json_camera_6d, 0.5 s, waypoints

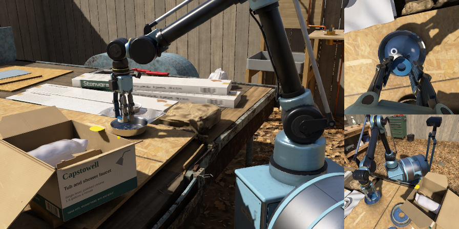R -187 -1 1393, 2 94 33, 58 26 -77, 52. Camera 594, -2 -94 -33
{"arm": {"position": [-0.187, -0.001, 1.393], "rotation": [0.816, -0.208, 0.539, 0.577, 0.259, -0.774], "gripper": 0.052}}

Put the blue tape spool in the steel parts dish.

{"arm": {"position": [-0.187, 0.004, 1.396], "rotation": [0.817, -0.210, 0.537, 0.576, 0.262, -0.774], "gripper": 0.042}}
